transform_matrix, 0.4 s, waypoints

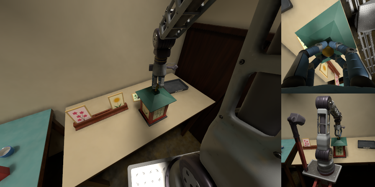R 706 10 1050, 0 0 -100, -99 17 0, 1, tips 19 -8 145, 18 9 145, -18 9 145, -18 -8 146. Base. Head -9 43. Camera 286 177 1402, 72 -12 -69, -16 -99 0
matrix: -0.172 -0.985 -0.001 0.706 -0.985 0.172 -0.001 0.010 0.001 0.000 -1.000 1.050; gripper: 0.001; thumb: 0.019 -0.008 0.145; index: 0.018 0.009 0.145; middle: -0.018 0.009 0.145; ring: -0.018 -0.008 0.146
base: 0.000 0.000 0.000
head: -0.164 0.755

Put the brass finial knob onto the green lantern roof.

matrix: -0.172 -0.985 0.005 0.706 -0.985 0.172 0.002 0.011 -0.003 -0.004 -1.000 1.044; gripper: 0.000; thumb: 0.019 -0.002 0.142; index: 0.018 -0.002 0.140; middle: -0.018 -0.002 0.141; ring: -0.018 0.005 0.140
